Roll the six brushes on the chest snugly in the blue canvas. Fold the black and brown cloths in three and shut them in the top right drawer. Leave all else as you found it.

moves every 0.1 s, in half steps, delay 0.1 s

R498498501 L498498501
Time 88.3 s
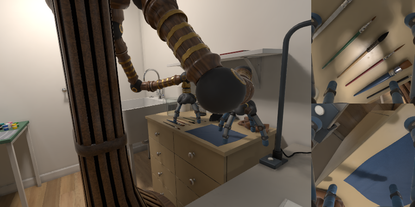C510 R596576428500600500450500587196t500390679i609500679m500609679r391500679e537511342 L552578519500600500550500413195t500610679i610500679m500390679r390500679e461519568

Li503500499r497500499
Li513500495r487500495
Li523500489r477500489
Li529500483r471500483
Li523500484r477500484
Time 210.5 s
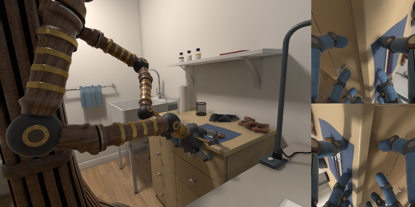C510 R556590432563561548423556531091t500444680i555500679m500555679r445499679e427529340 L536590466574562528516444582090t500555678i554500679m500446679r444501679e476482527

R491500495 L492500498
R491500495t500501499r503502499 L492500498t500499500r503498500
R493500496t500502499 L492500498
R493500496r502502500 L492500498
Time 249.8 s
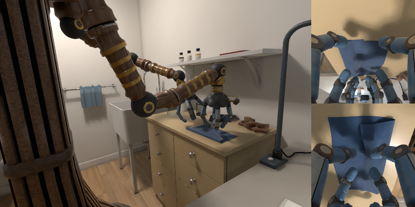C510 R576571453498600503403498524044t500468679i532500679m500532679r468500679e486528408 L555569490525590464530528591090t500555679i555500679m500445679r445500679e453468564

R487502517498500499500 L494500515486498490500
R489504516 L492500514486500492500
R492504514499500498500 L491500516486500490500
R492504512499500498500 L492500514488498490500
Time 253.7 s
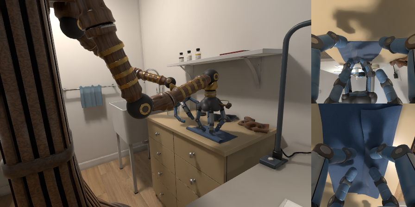C510 R571577457500600500403500525044t500468679i531500679m500532679r468500679e481530407 L553569497539576448534541585090t500555679i555500679m500445679r445500679e434481569

R493498496
R491498495
R492500493
R493500494
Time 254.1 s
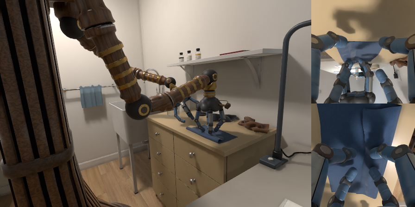C510 R569578456500600500403500524044t500468679i531500679m500532679r468500679e480530406 L553569497539576448534541585090t500555679i555500679m500445679r445500679e434481569

R493500496
R495500496i501501500
hold
R497498497
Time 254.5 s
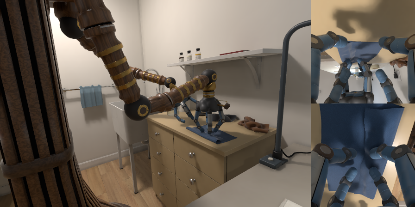C510 R569578456500600500403500524044t500468679i531500678m500532679r468500679e480531406 L553569497539576448534541585090t500555679i555500679m500445679r445500679e434481569

hold
hold
R499500498i501500501
hold
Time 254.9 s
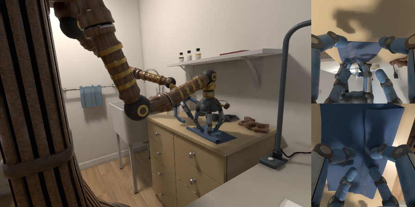C510 R568578455500600500403500525044t500468679i532500679m500532679r468500679e479531406 L553569497539576448534541585090t500555679i555500679m500445679r445500679e434481569

hold
hold
Rt500499500i502500501m500501500
R499494498t500493500i509500500m500506500r494500500
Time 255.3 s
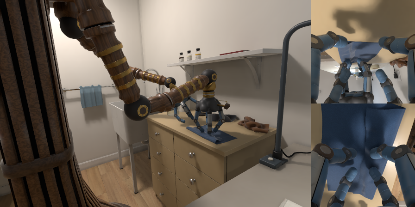C510 R568578455500600500403500525044t500468679i532500679m500532679r468500679e479531406 L553569497539576448534541585090t500555679i555500679m500445679r445500679e434481569

R499490498t500488500i516500500m500512500r488500500
R499486498t500484500i519500500m500516500r484500500
R497484497t500487500i513500500m500514500r486500500
R493486496500502500500i506500500
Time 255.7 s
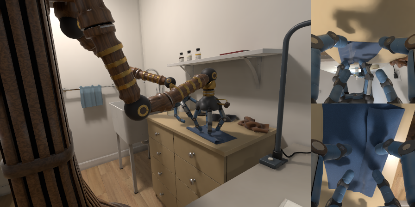C510 R568575455500600500403500525075t500452679i550500679m500547679r454500679e480531406 L553569497539576448534541585090t500555679i555500679m500445679r445500679e434481569

R490492493500506500500
R487494488500508500500
R486494483500508500500
R486494483500508500500
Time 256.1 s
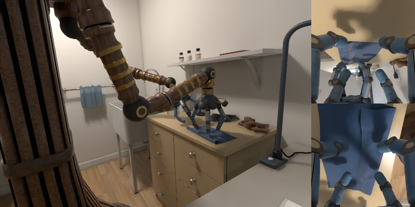C510 R565573453500600500405500530082t500449679i551500679m500551679r450500679e478532404 L553569497539576448534541585090t500555679i555500679m500445679r445500679e434481569

R484496483500508500500
R486498483500508500500
R487500486500508500500
R491506489500506500500
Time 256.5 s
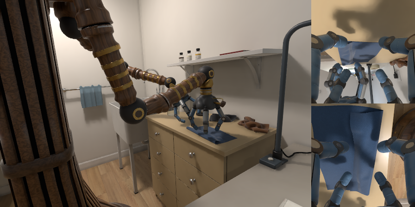C510 R563573450500600500407500536082t500449679i551500679m500551679r450500679e475533401 L553569497539576448534541585090t500555679i555500679m500445679r445500679e434481569

R492510491500504500500
R493512494
R495510494
R499506498
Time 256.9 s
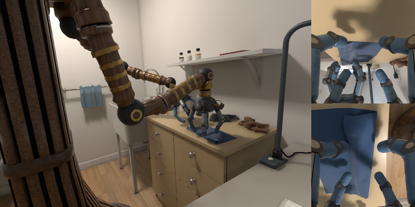C510 R562576449500600500407500537082t500449679i551500679m500551679r450500679e474534399 L553569497539576448534541585090t500555679i555500679m500445679r445500679e434481569

R499504498
R499506498
R499508498
R498508499
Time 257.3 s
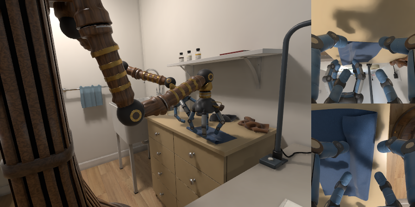C510 R562578448500600500407500537082t500449679i551500679m500551679r449500679e473534399 L553569497539576448534541585090t500555679i555500679m500445679r445500679e434481569

R498510499
R499510498
R499508498
R499506498
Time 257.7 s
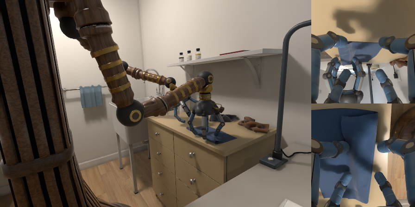C510 R562580449500600500407500537082t500449679i551500679m500551679r449500679e473534399 L553569497539576448534541585090t500555679i555500679m500445679r445500679e434481569

R498504499
R498502499
hold
hold
hold
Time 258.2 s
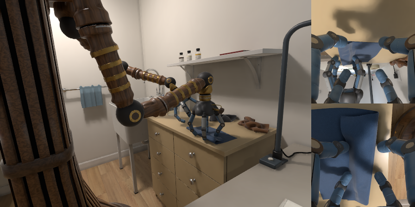C510 R562581449500600500407500537082t500449679i551500679m500551679r450500679e473534398 L553569497539576448534541585090t500555679i555500679m500445679r445500679e434481569

R501500498t500505500i494500500m500495500r506500500
Rt500511500i488500500m500489500r511500500
Rt500512500i488500500m500489500r512500500
Rt500501500i498500500m500499500r502500500
Rt500504499i493500498m500494498r507500498
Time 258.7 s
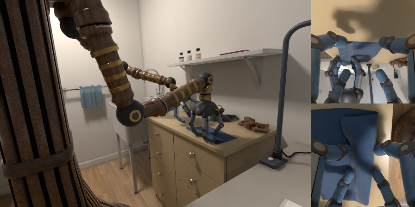C510 R562581449500600500407500537062t500460679i540500679m500541679r460500679e473534399 L553569497539576448534541585090t500555679i555500679m500445679r445500679e434481569

Rt500506498i491500497m500492497r509500497
Rm500491498
hold
Ri497500499m500497500
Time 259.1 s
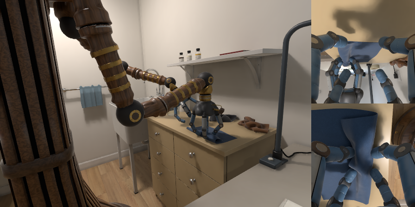C510 R562581449500600500407500537050t500465677i534500677m500534676r467500676e473534399 L553569497539576448534541585090t500555679i555500679m500445679r445500679e434481569

Rt500502500i497500499r502500500
R500500500m500498500
Ri497499500r502500500
R502500501t500502500m499497500r503500500
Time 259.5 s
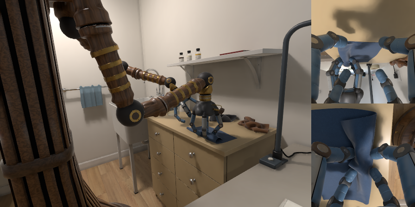C510 R562581449500600500407500537046t500467677i531500677m501532677r469500677e473534399 L553569497539576448534541585090t500555679i555500679m500445679r445500679e434481569

R504498501500498500500
R506498502500496500500t500501500m499499500r501500500
R506500502i499500500
R507500504500498500500t500499501i500500501m499501501r499501501
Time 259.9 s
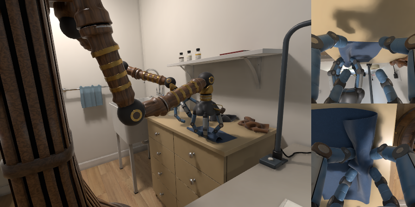C510 R564581450500600500406500535045t500467677i531501677m501532677r469499677e474533400 L553569497539576448534541585090t500555679i555500679m500445679r445500679e434481569

R507498504500496500500i501500501
R507498504500496500500m499501501r499501501
R506500502500496500500
R505498504500496500500
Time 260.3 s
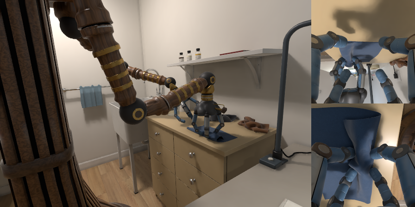C510 R565581451500600500406500533048t500466678i532501678m500533678r468500678e476533401 L553569497539576448534541585090t500555679i555500679m500445679r445500679e434481569

R505498504501496498500
R507498504501496498500
R507498504500496500500
R507498504m500501500r499500500
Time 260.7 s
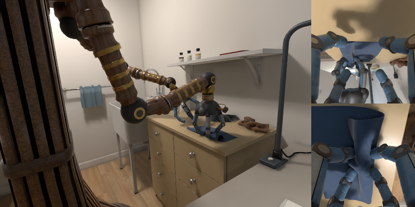C510 R567581452500600500405500530048t500466678i532501678m500533678r468500678e477532403 L553569497539576448534541585090t500555679i555500679m500445679r445500679e434481569

R506500502500498500500i501499500
R504500501500496500500
R502498501
hold
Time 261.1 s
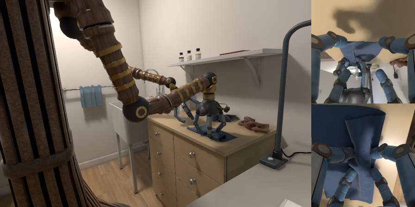C510 R568581453499600499404500528049t500466678i532500678m500534678r467500678e478531404 L553569497539576448534541585090t500555679i555500679m500445679r445500679e434481569

hold
hold
hold
Rt500498500i502500500m500501500r498500500
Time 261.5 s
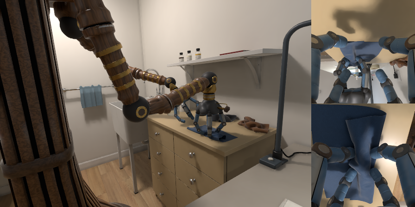C510 R568581453500600499404500528049t500466678i533500678m500534678r467500678e478531404 L553569497539576448534541585090t500555679i555500679m500445679r445500679e434481569

Rt500493501i508500501m500507501r493500501
Rt500488501i513500501m500512501r487500501
Rt500488500i513500500m500512500r487500500
Rt500493500i509500500
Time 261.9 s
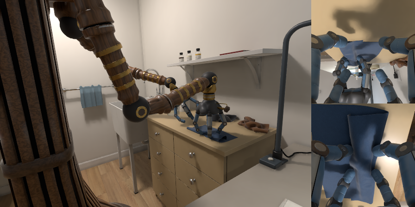C510 R568581453500600499404500528072t500454679i545500678m500545679r455500679e478531404 L553569497539576448534541585090t500555679i555500679m500445679r445500679e434481569

Rr496500500
hold
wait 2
R500494500t500504500i497500500m500497500r503500500 Lt500497500i496500500m500504500r503500500
R500490500t500509500i492500500m500491500r509500500 Lt500491500i491500500m500509500r509500500
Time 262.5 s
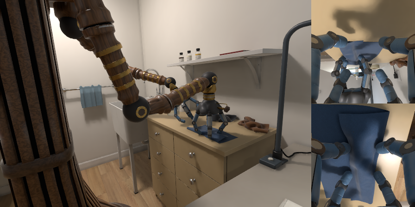C510 R568580453500600499404500528075t500453679i547500679m500547679r453500679e478531404 L553569497539576448534541585089t500554679i555500679m500446679r446500679e434481569

R499484498t500512500i489500500m500488500r512500500 Lt500488500i488500500m500512500r512500500
R499482498t500512500i489500500m500488500r512500500 Lt500488500i488500500m500512500r512500500
R499480498t500506500i494500500m500495500r506500500 L501498496501500502500t500488500i488500500m500513500r512500500
R501478498t500504500i495500500m500495500r505500500 L506498495505500504500t500489500i488500500m500512500r512500500
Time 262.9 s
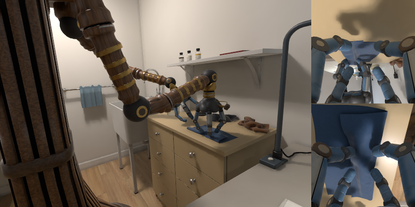C510 R568577453500600499404500528049t500467679i536500679m500535679r465500679e479531404 L553569497538577448534541585060t500539679i541500679m500460679r459500679e435480569

R505478497t500502499i498500499m500497499r503500499 L510498493507502504500t500497499i494500498m500506498r505500498
R510478495500502500500t500506498i492500497m500491497r509500497 L511500491509502505500t500499500i498500500m500502500r502500500
R519480491500504500500t500501500i499500500m500499500r501500500 L514500489512502508500t500499500i498500500m500502500r502500500
R526484489500504500500t500503499i495500499m500496499r505500498 L519498487514502508500t500494499i493500498m500507498r507500498
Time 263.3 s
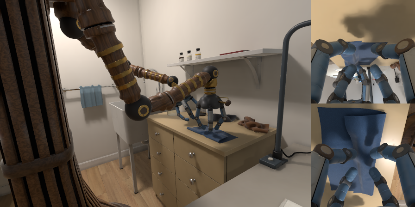C510 R571572452500600500405500530040t500471678i531500677m500530678r470500678e481530406 L556570495533582454533535587047t500534679i534500679m500467679r466500679e442476568

R526488489t500497501i501500502m500502502r497500502e519488520 L522498488516502509500t500499500i498500500m500502500r501500500
R526492489500502500500i501500501m500502501r498500501 L520498487518504511500t500499499i498500499m500503499r502500499
R526496491500504500500 L520498487517504511500t500496499i494500498m500506498r506500498
R526498491 L521498485516502509500t500499500i500499500m500501500r500500501
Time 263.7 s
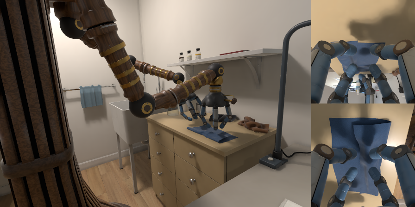C510 R578571450499600500405499532044t500468679i531500679m500532679r469500679e485528409 L561570493525590464533527590037t500529677i528500677m500473677r471500677e454470563

R525498493501502498500 L521498485516502509500t500497499i495500498m500504498r504500498e561468464
R525498493501502498500 L520500487517504511500t500503501i504500502m500495502r497500502e563470456
R525498493501502498500 L522498488517504511500
R525500493500502500500 L520500487518504511500
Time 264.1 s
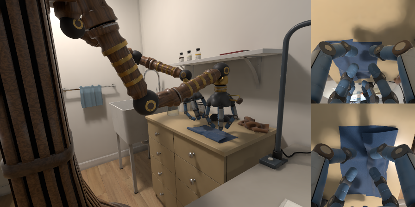C510 R583571449500600500406500533044t500468679i532500679m500532679r469500679e489526410 L565570491518595473533520592041t500531678i530500678m500470678r470500678e467464554

R525500493500504500500 L520500487518502509500
R527498493 L520500487516502509500r499500500
R524498495 L520500487516504509500
R522498496501502498500 L522500488518504509500
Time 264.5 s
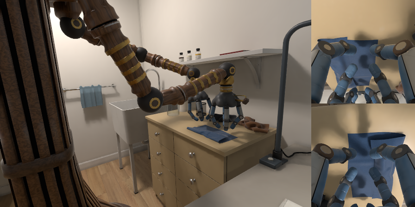C510 R589571447499600500406499535044t500468679i532500679m500532679r469500679e493524412 L570571489510598484534511593044t500532678i532500679m500469679r469500679e477460544

R520498495 L520500487516502509500
R516500496 L518498489514502508500
R511500499 L513498491512502508500
R509498498 L510498493513502506500
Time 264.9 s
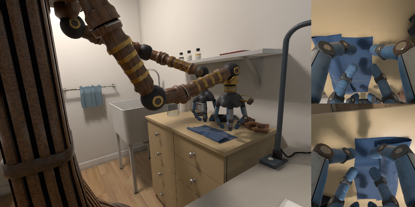C510 R593572447500600500406500535044t500468679i532500679m500532679r469500679e496522413 L575571487502600495535504593044t500532678i532500679m500469679r468500679e485459531

R502498499500502500500 L508498494509502505500
L506498495505502504500
L501498498504500501500
hold
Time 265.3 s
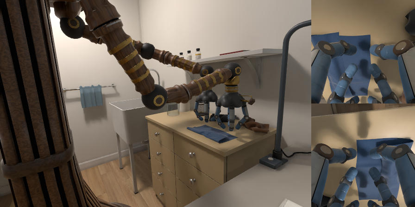C510 R594572446500600500407500536044t500468679i532500679m500532679r469500679e497522413 L576571486499600500536500593044t500532678i532500679m500469679r468500679e488459525

hold
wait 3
R498498501 L497498503
hold
hold
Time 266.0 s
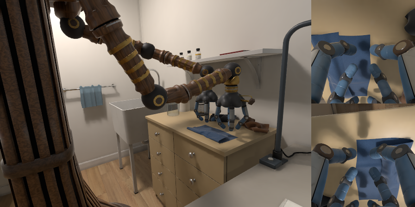C510 R594572447500600500407500536044t500468679i532500679m500532679r469500679e497522413 L576571487500600500536500593044t500532678i532500679m500469679r468500679e488459525

R496496501
hold
Rt500497500i503500500m500503500r497500500 L496498501
R491496502t500493500i507500500m500506500r493500500 L494496505496500499500
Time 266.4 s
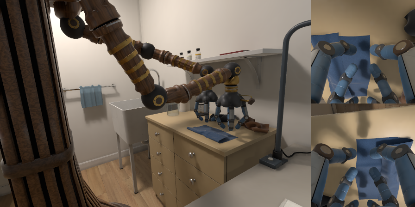C510 R594571447500600500407500536044t500468679i532500679m500532679r469500679e497522413 L576571487500600500536500593044t500532678i532500679m500469679r468500679e488459525

R482496503500498500500t500494500i506500500m500506500 L491494508493500496500e495500517
R474494505 L488494513489500495500
R467492505498498499500 L485492514487500494500
R463494506498496499500 L484492518485500494500
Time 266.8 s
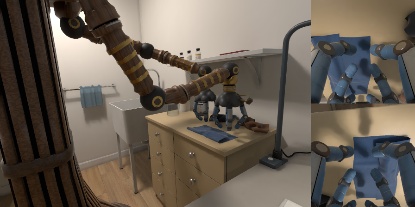C510 R590571447500600500406500535056t500462679i538500679m500538679r462500679e493524412 L575571488502600494536505593044t500532678i532500679m500469679r468500679e485458533

R462494508 L484492518483500493500
R460496507502498501500 L487492517483500493500
R460498509502496501500 L487490517483500493500
R462500508 L485492516483500493500
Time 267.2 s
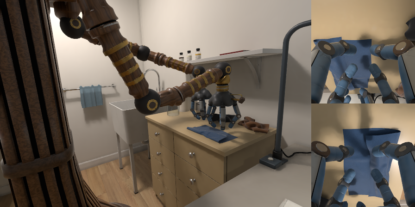C510 R581570449500600500405500533057t500462679i538500679m500538679r462500679e487527409 L572569492508598481537515592044t500532678i532500679m500469679r468500679e477461544

R464498508499498502500 L487492517485500494500
R462500510499496502500 L490494512489500495500
R464504510500496500500 L491494508490500497500e486508513
R468510509500496500500
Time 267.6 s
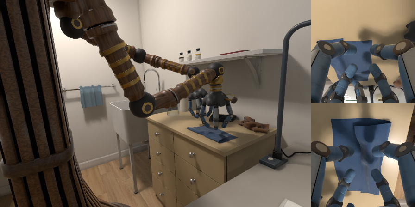C510 R574570451500600500405500531057t500462679i538500679m500538679r462500679e482529407 L570568494512596473537521590044t500532678i532500679m500469679r468500679e471463550

R472514509500496500500
R479512506
R484508504499498502500
R491506502
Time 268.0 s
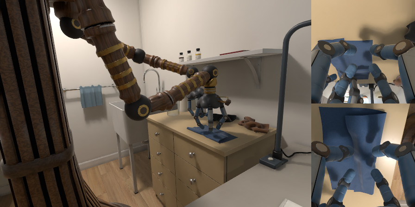C510 R568573453500600500404500528057t500462679i538500679m500538679r462500679e479530405 L570568495512595472537522590044t500532678i532500679m500469679r468500679e471463550

R496504501
R498506499
R498508499
R499508498
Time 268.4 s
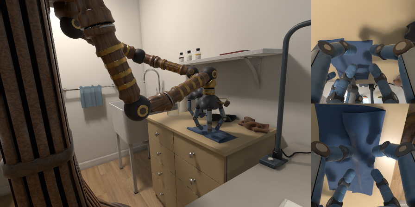C510 R568575453500600500404500528057t500462679i538500679m500538679r462500679e479531405 L570568495512595472537522590044t500532678i532500679m500469679r468500679e471463550

R499508498
R498508499
R498508499
R498508499
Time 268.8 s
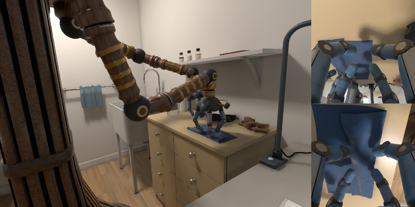C510 R568577453499600500404500528057t500462679i538500679m500538679r462500679e479531404 L570568495512595472537522590044t500532678i532500679m500469679r468500679e471463550

R498510499
R498510499
R498508499
R498506499
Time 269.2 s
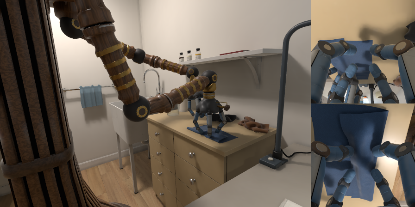C510 R568580453499600500404500528057t500462679i538500679m500538679r462500679e479531404 L570568495512595472537522590044t500532678i532500679m500469679r468500679e471463550

hold
R498500499
hold
hold
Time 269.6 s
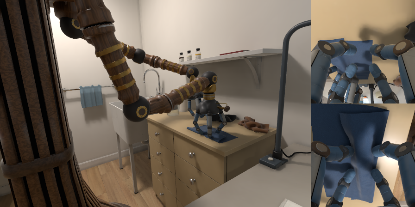C510 R568580453500600500404500528057t500462679i538500679m500538679r462500679e478531404 L570568495512595472537522590044t500532678i532500679m500469679r468500679e471463550

hold
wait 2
L497500497
hold
hold
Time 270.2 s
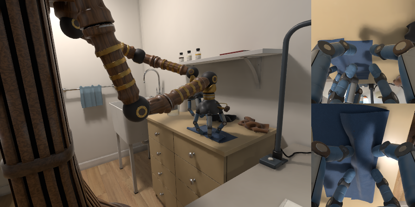C510 R568580453500600500404500528057t500462679i538500679m500538679r462500679e478531404 L570568494512595472537522590044t500532678i532500679m500469679r468500679e471463550

hold
R498500499t500505500i495500500m500495500r505500500
R498502499
Rt500505500m500495500r505500500
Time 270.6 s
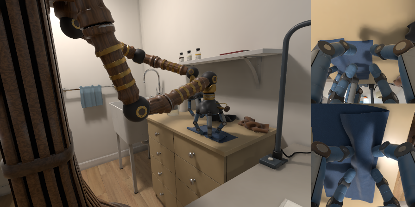C510 R568581453500600500404500528049t500466679i534500679m500535679r465500679e478531404 L570568494512595472537522590044t500532678i532500679m500469679r468500679e471463550

Rt500502499i497500499m500497499r503500499
Rt500505498i492500497m500493497r508500497
Rt500505498m500492497r508500497
hold
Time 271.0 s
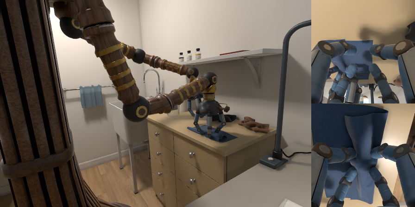C510 R568580453500600500404500528041t500470678i530501677m501531677r470499677e478531404 L570568494512595472537522590044t500532678i532500679m500469679r468500679e471463550

hold
Rt500502499i497500499
hold
hold
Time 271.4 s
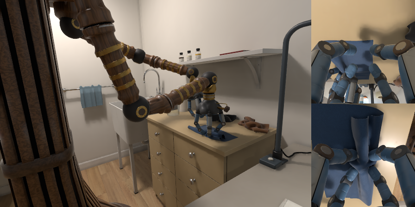C510 R568580453499600500404500528035t500472676i526500676m501526676r474500676e478531404 L570568494512595472537522590044t500532678i532500679m500469679r468500679e471463550

Rt500501500
R497498497
R495498496r501500500
R493498496
